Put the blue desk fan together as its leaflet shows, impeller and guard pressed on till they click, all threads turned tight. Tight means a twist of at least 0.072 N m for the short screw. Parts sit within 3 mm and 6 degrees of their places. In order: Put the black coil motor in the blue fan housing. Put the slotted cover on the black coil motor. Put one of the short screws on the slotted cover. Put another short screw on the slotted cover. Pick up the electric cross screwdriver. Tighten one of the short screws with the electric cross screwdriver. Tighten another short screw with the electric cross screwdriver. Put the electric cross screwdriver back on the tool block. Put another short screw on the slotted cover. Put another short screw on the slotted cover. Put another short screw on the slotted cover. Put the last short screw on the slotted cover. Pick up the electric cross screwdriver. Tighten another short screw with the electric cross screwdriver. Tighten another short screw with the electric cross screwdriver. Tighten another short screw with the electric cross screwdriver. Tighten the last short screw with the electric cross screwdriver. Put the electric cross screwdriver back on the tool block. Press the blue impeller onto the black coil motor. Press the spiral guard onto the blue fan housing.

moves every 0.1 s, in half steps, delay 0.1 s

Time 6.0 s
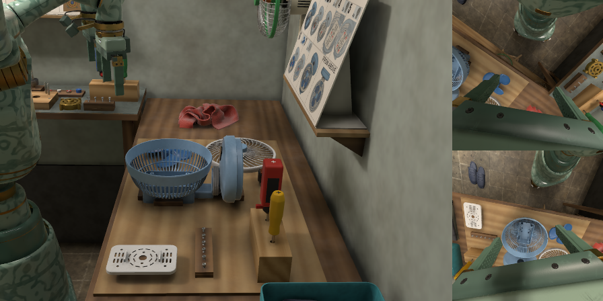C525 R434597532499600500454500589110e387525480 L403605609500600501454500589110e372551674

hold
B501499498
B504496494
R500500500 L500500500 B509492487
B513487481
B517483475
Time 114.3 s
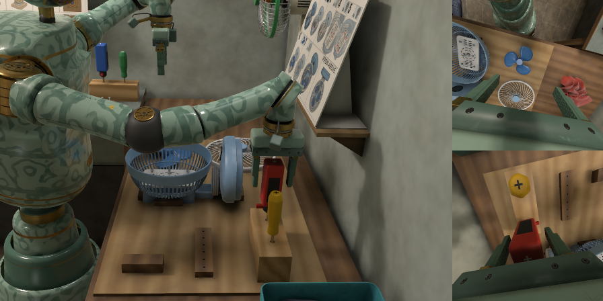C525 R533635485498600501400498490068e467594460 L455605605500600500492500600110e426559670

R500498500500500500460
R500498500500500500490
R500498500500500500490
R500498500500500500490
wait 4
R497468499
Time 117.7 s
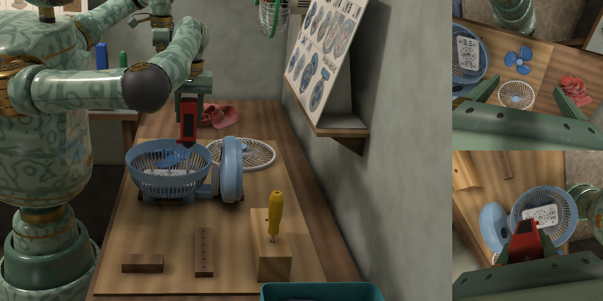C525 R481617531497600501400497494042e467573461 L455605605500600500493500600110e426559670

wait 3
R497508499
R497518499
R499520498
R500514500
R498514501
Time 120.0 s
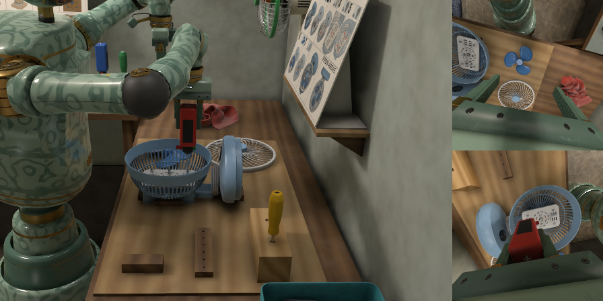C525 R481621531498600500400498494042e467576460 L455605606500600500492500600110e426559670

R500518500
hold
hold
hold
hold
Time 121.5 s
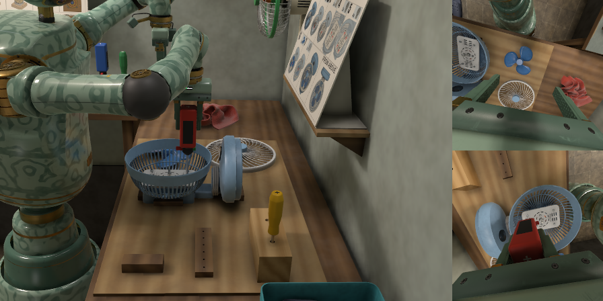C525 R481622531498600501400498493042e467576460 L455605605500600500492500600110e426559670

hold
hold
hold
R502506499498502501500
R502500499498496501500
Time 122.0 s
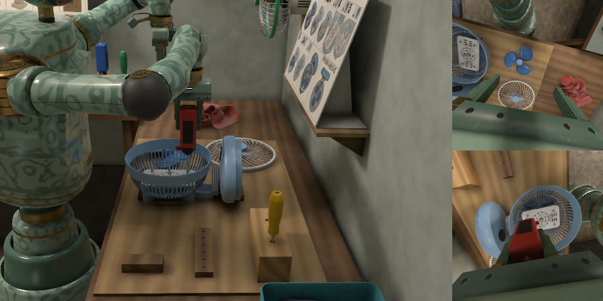C525 R481622531498600501400498492042e467576460 L455605606500600500492500600110e426559670

R500498500500484500500
R498496501500476500500
R498490501500482500500
R498482501500492500500
hold
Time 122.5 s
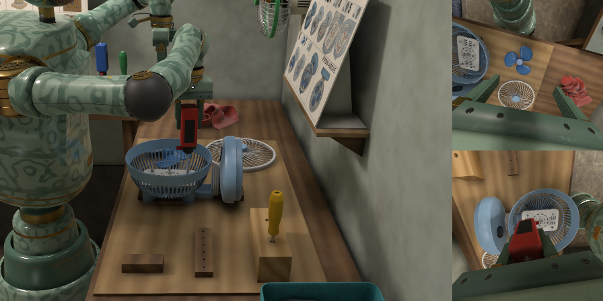C525 R481621531497600500402497479042e467577461 L455605605500600500492500600110e426559670

R499492498
hold
R500498500
hold
R498498501
hold
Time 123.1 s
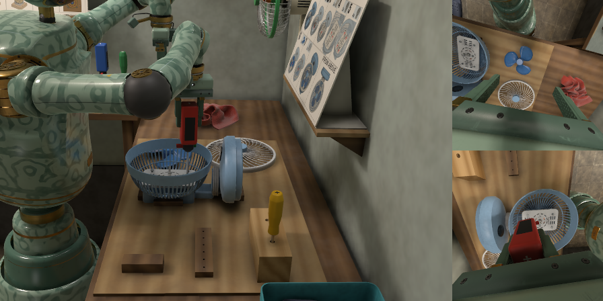C525 R481620531497600500402498478042e467576461 L455605605500600500492500600110e426559670

hold
R497492516500504500500
R495486535499510498500
R493488551499516498500e512488544
R494492554501518497500
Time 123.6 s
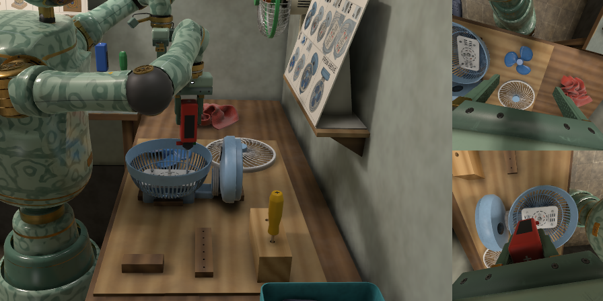C525 R481619533497600500402498480042e468574464 L455605605500600501492499600110e426559670

R496496546501514497500
R496496533501510497500
R495496518500506500500
hold
R498498501
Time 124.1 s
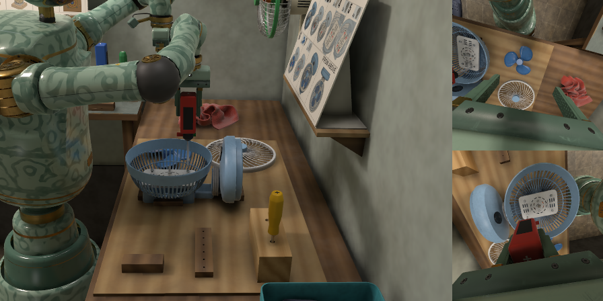C525 R480618545499600500400499493042e470572473 L455605606500600501493499600110e426559670

hold
hold
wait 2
R500504500
R501512502
R499514503
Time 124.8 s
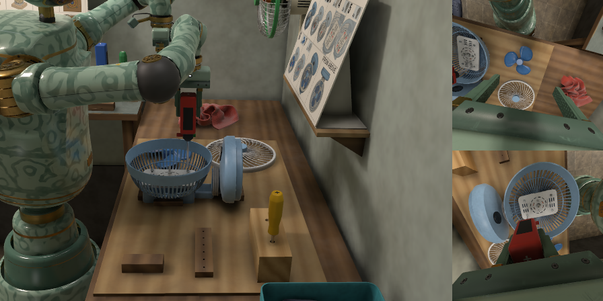C525 R480619545499600500400499493042e470572474 L455605605500600500492500600110e426559670

R498512501
R498512501
R498514501
hold
R500516500
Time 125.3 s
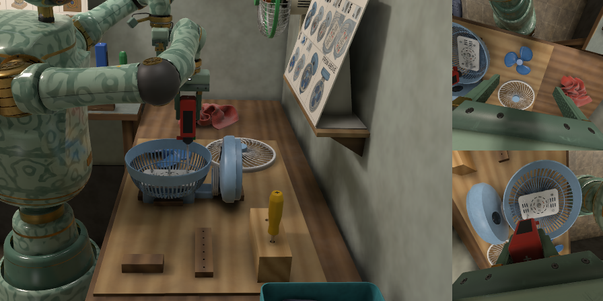C525 R480621545500600500400500493042e471574474 L455604605500600500492500600110e426558670

hold
hold
hold
hold
hold
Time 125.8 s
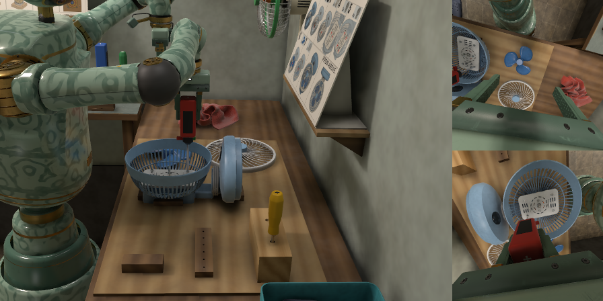C525 R480621545499600500400499493042e471574474 L455605605500600500492500600110e426559670

R500516500
hold
hold
hold
hold
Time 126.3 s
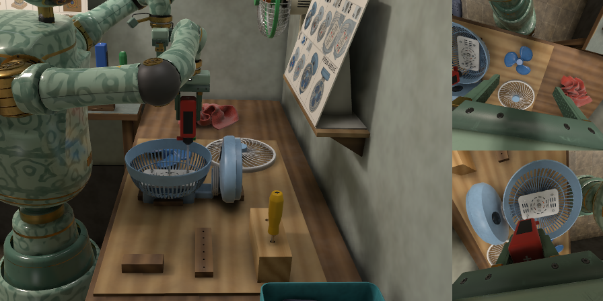C525 R480621545499600500400499493042e471574474 L455605605500600500492500600110e426559670

hold
R500516500
hold
hold
hold
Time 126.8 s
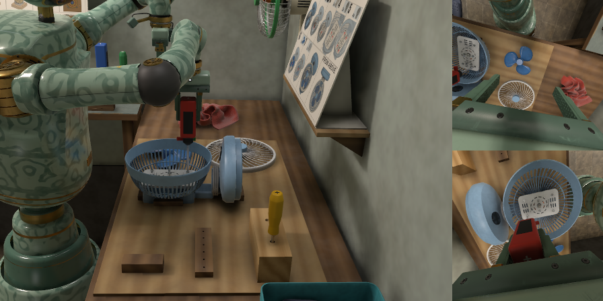C525 R480621545499600500400499493042e471574474 L455605605500600500492500600110e426559670

hold
hold
hold
hold
hold
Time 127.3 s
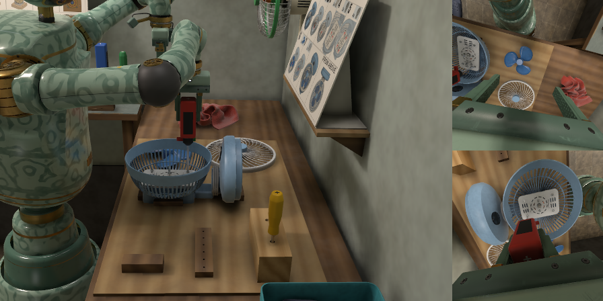C525 R480622545499600500400499493042e471574474 L455605605500600500492500600110e426559670

hold
hold
hold
hold
hold
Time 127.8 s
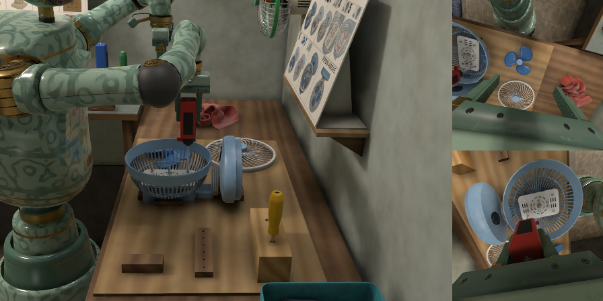C525 R480622545499600500400499493042e471575474 L455605605500600500492500600110e426559670

hold
hold
hold
hold
hold
